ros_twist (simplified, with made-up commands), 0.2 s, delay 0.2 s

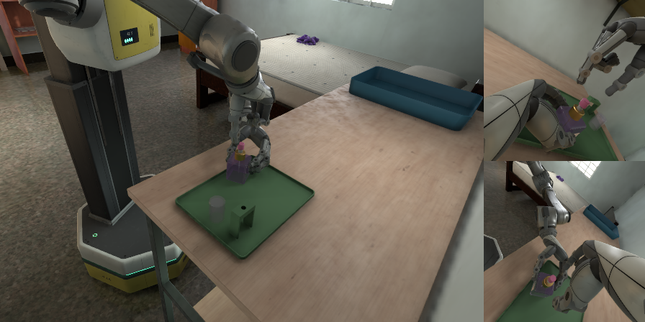R 544 -197 146, -2 -7 -100, 28 96 -7, 39, tips 12 12 134, 16 89 136, 6 47 80, -11 44 71. L 538 -177 50, -11 -92 -38, -99 12 0, 47, tips 13 -17 134, 25 -80 135, 7 -79 135, -11 -78 131. Camera 702 -732 478, -23 77 -59, 94 34 8

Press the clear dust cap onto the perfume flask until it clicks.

right_twist: {linear: {x: -0.006, y: -0.211, z: -0.095}, angular: {x: 0.09, y: -0.04, z: 0.05}}
right_gripper: {position: 0.039}
right_thumb: {thumb_x: 0.000, thumb_y: 0.000, thumb_z: 0.000}
right_index: {index_x: 0.000, index_y: 0.000, index_z: 0.000}
right_middle: {middle_x: 0.000, middle_y: 0.000, middle_z: 0.000}
right_ring: {ring_x: 0.000, ring_y: 0.000, ring_z: 0.000}
left_twist: {linear: {x: 0.000, y: 0.000, z: 0.000}, angular: {x: 0.00, y: 0.00, z: 0.00}}
left_gripper: {position: 0.032}
left_thumb: {thumb_x: 0.000, thumb_y: 0.000, thumb_z: 0.000}
left_index: {index_x: 0.000, index_y: 0.000, index_z: 0.000}
left_middle: {middle_x: 0.000, middle_y: 0.000, middle_z: 0.000}
left_ring: {ring_x: 0.000, ring_y: 0.000, ring_z: 0.000}
